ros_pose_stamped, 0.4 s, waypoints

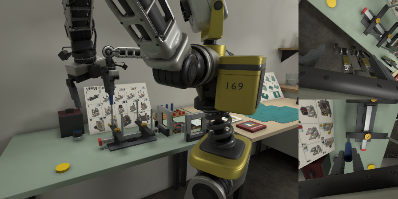R 543 13 263, 0 0 -100, -98 22 0, 18. L 322 276 321, 13 -23 -97, -1 -97 23, 110. Base. Camera -161 613 450, 58 -78 -24, -80 -60 -1
right_pose: {position: {x: 0.5433, y: 0.0135, z: 0.2632}, orientation: {x: -0.626, y: 0.780, z: 0.001, w: 0.002}}
right_gripper: {position: 0.0181}
left_pose: {position: {x: 0.3222, y: 0.2756, z: 0.3213}, orientation: {x: 0.991, y: 0.000, z: 0.064, w: 0.115}}
left_gripper: {position: 0.1100}
base: {forward: 0.0000, left: 0.0000, turn_left: 0.000}

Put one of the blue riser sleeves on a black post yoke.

right_pose: {position: {x: 0.5434, y: 0.0134, z: 0.2020}, orientation: {x: -0.626, y: 0.780, z: 0.000, w: 0.002}}
right_gripper: {position: 0.0003}
left_pose: {position: {x: 0.3221, y: 0.2755, z: 0.3213}, orientation: {x: 0.991, y: 0.000, z: 0.064, w: 0.115}}
base: {forward: -0.0002, left: 0.0001, turn_left: 0.000}
